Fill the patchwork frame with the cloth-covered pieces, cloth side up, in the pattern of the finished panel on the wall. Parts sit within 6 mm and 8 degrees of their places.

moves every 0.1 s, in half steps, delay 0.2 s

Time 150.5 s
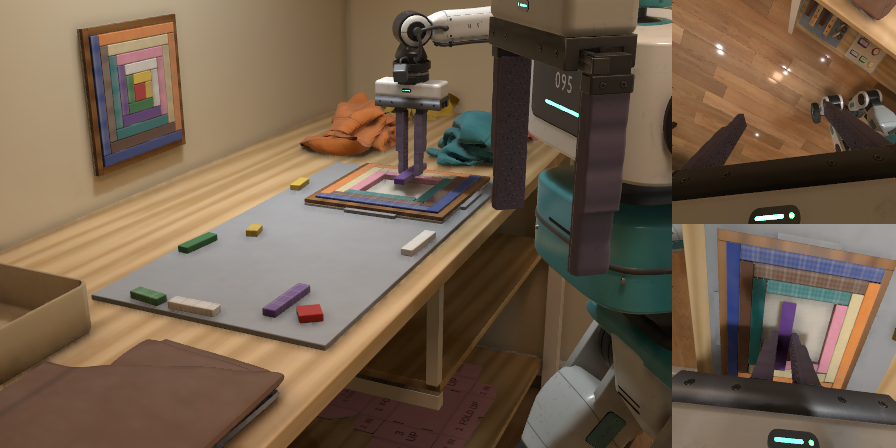C519 R535617646500600501411499545020e610547653 L537557397500600500481500598128e609510400

hold
R500516500508500497500
R502530501516500494500
R500522496511500494500
R495510491503500499500
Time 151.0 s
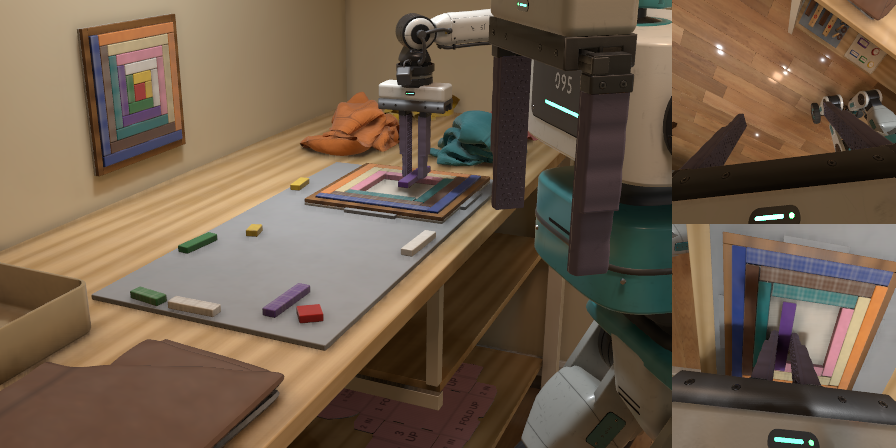C519 R536619645501600502411500545020e610547654 L537557397500600500481500598128e609510400

R497510497493500506500
R498516499486500507510
R500514500489500504500
R500508500
hold
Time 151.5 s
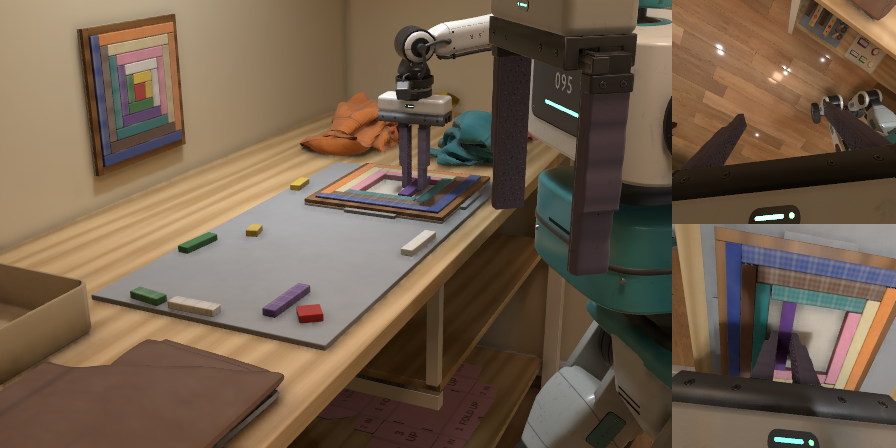C519 R536624644501600502411500545020e609547654 L537557397500600500481500598128e609510400

R501502503
hold
hold
hold
hold
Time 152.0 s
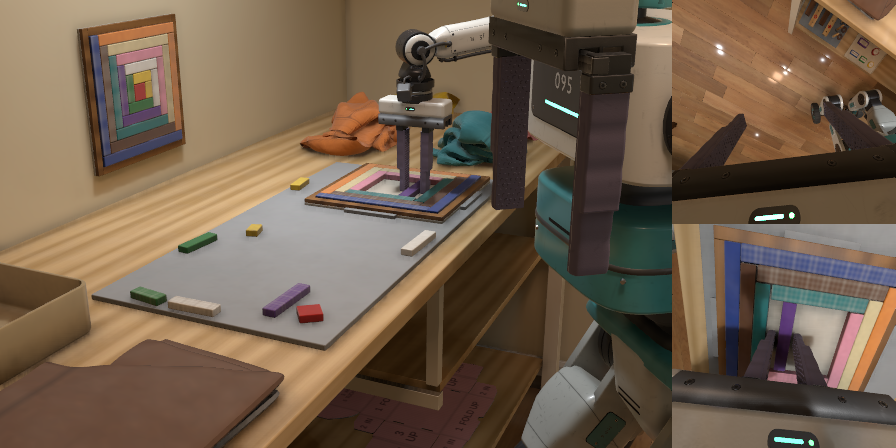C519 R536625644500600500411500545030e610547654 L537557397500600500481500598128e609510400

R500498500496500494500
R500496500491500485500
R498496499490500482500
R500496500490500482500
R501496498492500483500
R501496498492500483500
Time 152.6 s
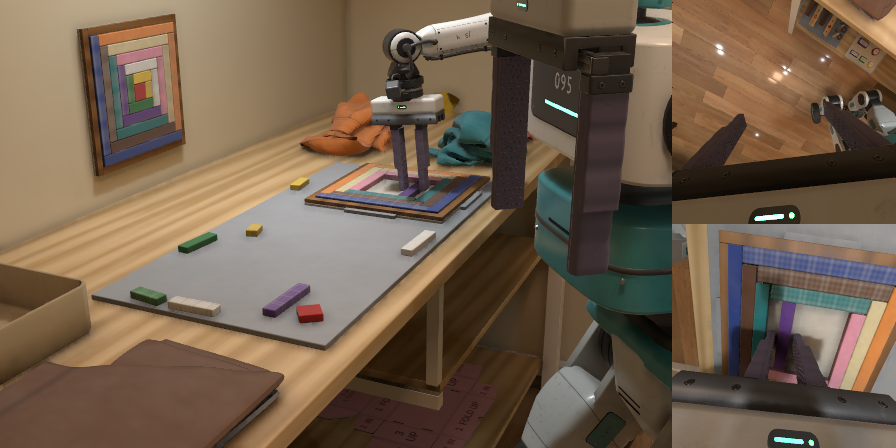C519 R536624644510599495411512545030e604547655 L537557397500600500481500598128e609510400

R503498499492500483500
R505498498492500483500
R517498492
R526498488499500497500
R526500488
